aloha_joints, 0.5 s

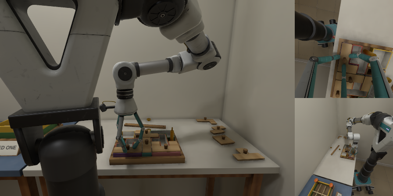R joints 62 56 -98 140 -124 84 -56, 210 -156 58, 1 0 -100, 81 -59 1, 34, tips 0 -21 199, 23 13 199, -21 12 199. Torso joints 498. Base. Camera -301 -80 382, 93 -29 -24, -30 -95 -1
[1.084, 0.977, -1.704, 2.452, -2.172, 1.460, -0.983, 0.20, 0.000, -0.021, 0.199, 0.023, 0.013, 0.199, -0.021, 0.012, 0.199, 0.498, 0.000, 0.000, 0.000]

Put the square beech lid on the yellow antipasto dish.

[1.180, 1.136, -1.648, 2.493, -2.029, 1.455, -1.113, 0.17, 0.000, -0.021, 0.199, 0.019, 0.011, 0.200, -0.019, 0.011, 0.200, 0.498, 0.000, 0.000, 0.000]
